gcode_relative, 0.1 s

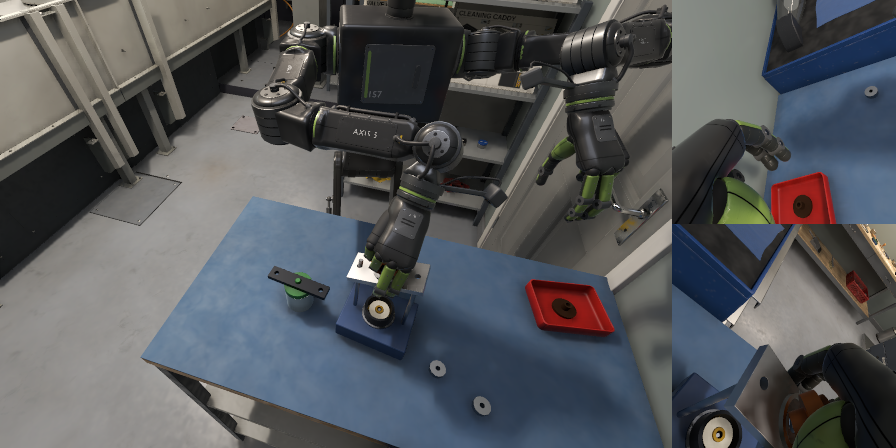R 606 -55 179, -4 -16 -99, 93 -37 3, 42, tips 16 16 124, 23 72 124, 6 74 125, -10 43 56, -22 42 51. L 500 236 273, -1 0 -100, -98 -20 1, 74, tips 15 -2 124, 24 -91 126, 7 -91 126, -10 -40 66, -21 -39 59. Base. Camera 908 -154 639, -67 2 -74, 0 100 2

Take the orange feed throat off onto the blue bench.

T1 G91 G1 X0.6 Y0.6 Z-0.1 A-0.9 B0.0 C0.3 S26.8
T2 G91 G1 X0.0 Y0.0 Z0.0 A0.0 B0.0 C0.0 S73.8
